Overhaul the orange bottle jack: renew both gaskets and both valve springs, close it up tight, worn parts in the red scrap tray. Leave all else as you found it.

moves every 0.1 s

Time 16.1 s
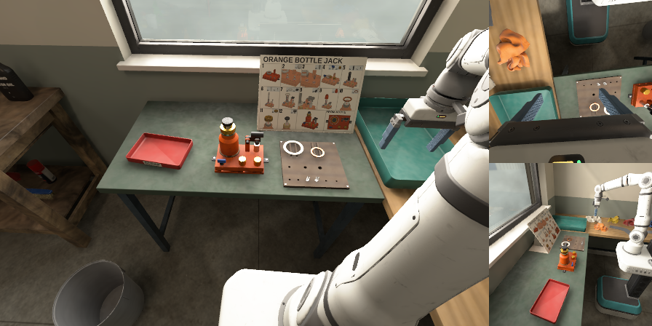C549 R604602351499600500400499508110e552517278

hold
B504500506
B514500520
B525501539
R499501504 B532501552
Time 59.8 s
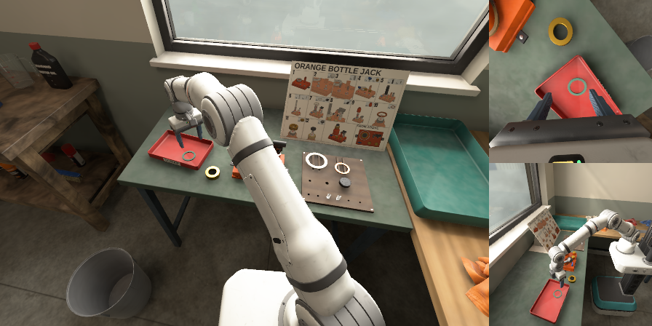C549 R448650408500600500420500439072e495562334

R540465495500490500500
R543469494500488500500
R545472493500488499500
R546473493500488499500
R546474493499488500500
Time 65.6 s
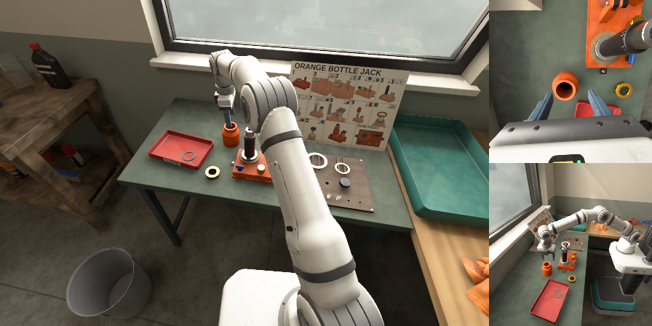C549 R485641429507600500489501401068e511561341

R510482453499484480500
R511489451500484479500
R513498454502484479500
R514506459503485480500
R517519471504485480500
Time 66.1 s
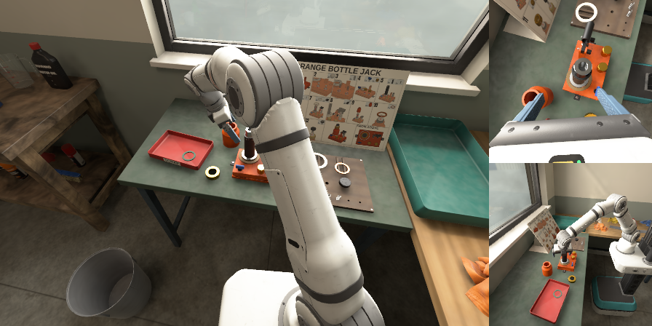C549 R491635405541591509519501402104e507543323

R520531484505485481500
R520541495505486483500
R520543502505488485500
R517540505504492490500
R513534506502496496500
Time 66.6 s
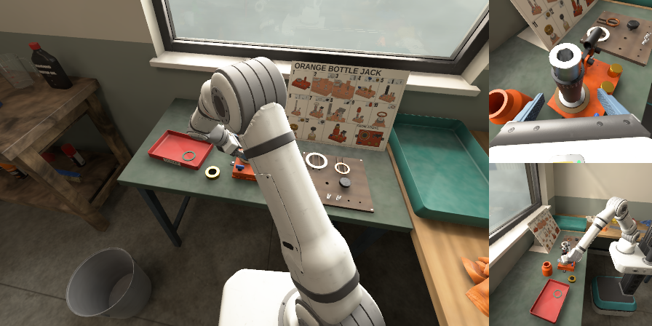C549 R502655400563571530543500410104e501548325

R510526505
R507518503500499500471
R504509501500500500500
R502503501
hold
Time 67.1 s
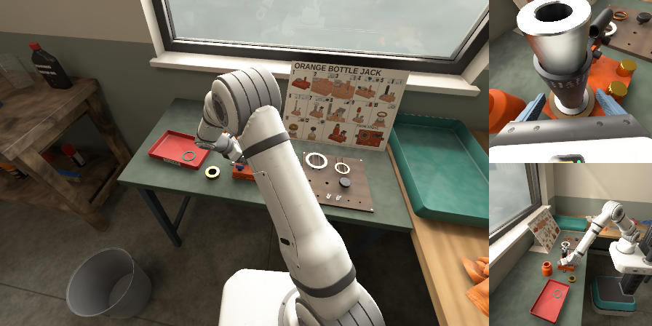C549 R506663401563571531544500410099e500553330

hold
hold
hold
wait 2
R500488501
R500475501
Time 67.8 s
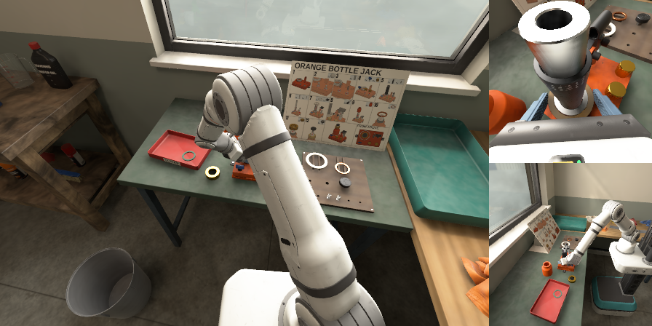C549 R506662401563571530544499410087e501552329

R499458501
R500447501
R500448499
R500450500
R500450500
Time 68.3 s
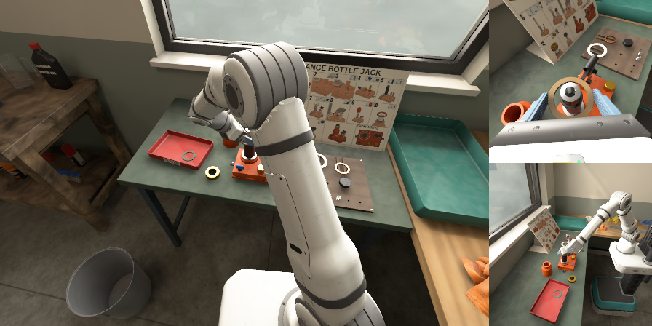C549 R506636402563571531544500410087e506540319

R498453500
R490463501
R479476504
R464492507
R453506509
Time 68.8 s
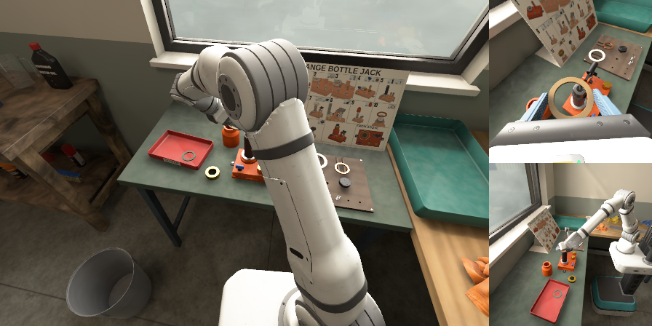C549 R497622403563571531544500410087e505538316

R448516510500496501500
R447521511499492503500
R448523510497488505500
R448525511496485506500
R448526511496484506500
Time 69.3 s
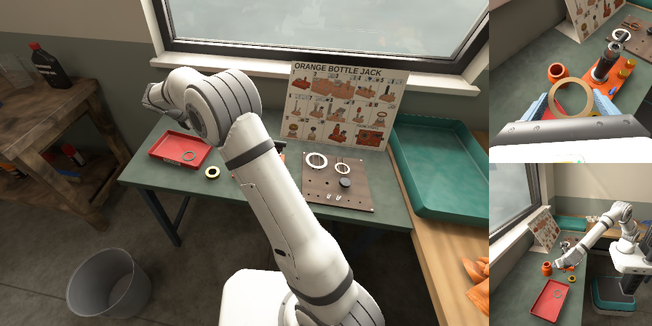C549 R466634409552576538560499420087e492550321

R448526511496484506500
R447527510495484506500
R448527510495484506500
R450528510497488504500
R452529509498493503500
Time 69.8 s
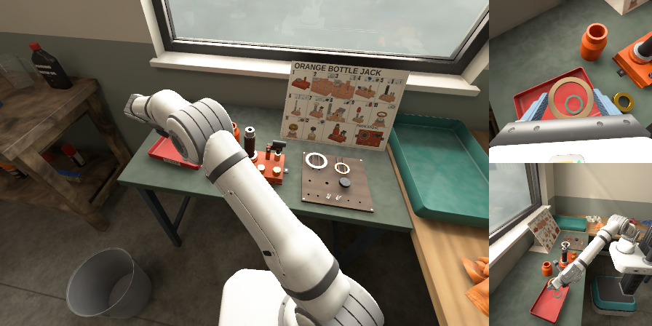C549 R439649414535583543578500437087e480565326

R454533509
R458536509
R468538506
R479538504
R490530502
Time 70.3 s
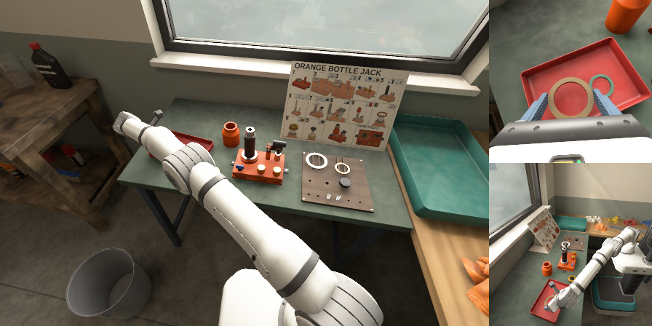C549 R422668417534584542579500438087e469597330

R496521501
R499509501
hold
R501500500
hold
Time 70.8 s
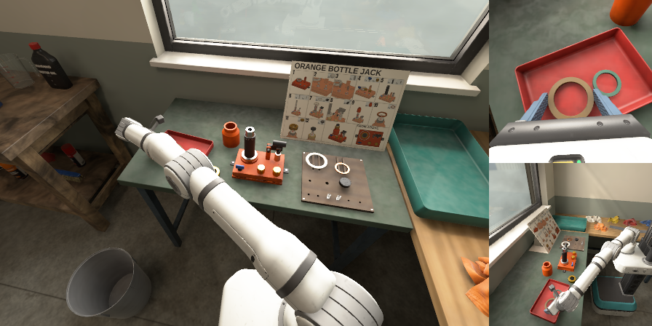C549 R421672418534584543579500438087e468602331

hold
R500499500500500500510
R500499500500500500509
hold
hold
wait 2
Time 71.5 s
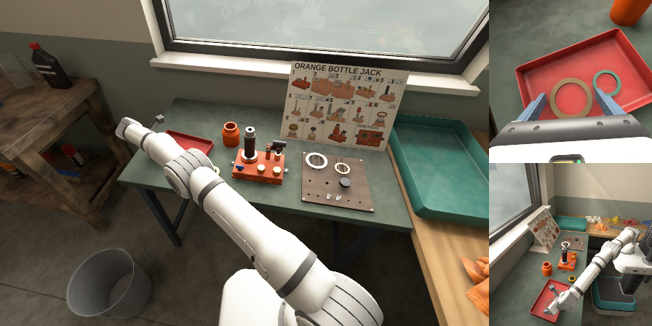C549 R421672418534584543579500438096e468602331

R501488499
R504476497500502500500
R514465488499510501500
R525464478498521502460
R534467471497534504460
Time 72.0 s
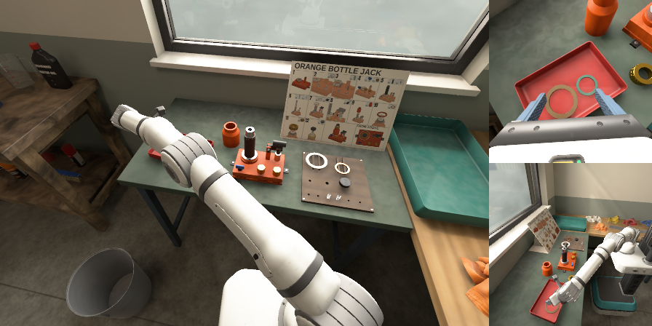C549 R429658412540585534564501423096e470589329

R537474468497545505460
R535480470497550506460
R533483472498552507460
R532485473499552507467
R531486475500552506500
